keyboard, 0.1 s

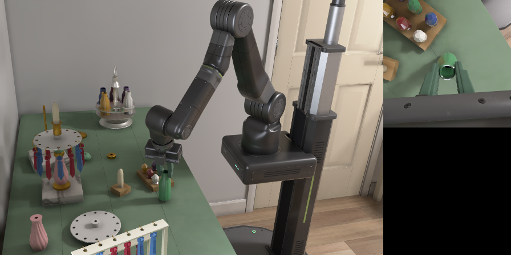R -45 756 1242, 7 96 25, 96 0 -26, 24. Base. Camera 867, 2 43 90, 100 -6 0

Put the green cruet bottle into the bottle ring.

> a4 r15 w9 x24
